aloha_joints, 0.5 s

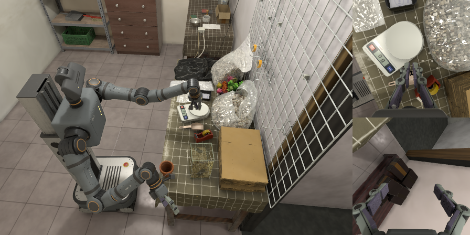R joints 20 37 115 6 -103 139, 547 -445 72, 47 -51 -72, 47 -55 69, 106. L joints 78 -8 38 -15 -105 72, 716 178 131, 21 20 -96, 92 -37 13, 7. Torso joints 485. Camera 569 -805 1132, 0 67 -75, 100 -1 0
[1.363, -0.145, 0.663, -0.263, -1.829, 1.255, 0.07, 0.343, 0.641, 2.009, 0.097, -1.799, 2.422, 1.00, 0.485]

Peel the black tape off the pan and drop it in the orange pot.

[1.371, -0.202, 0.650, 0.135, -1.927, 1.320, 0.08, 0.343, 0.641, 2.009, 0.098, -1.799, 2.423, 1.00, 0.485]
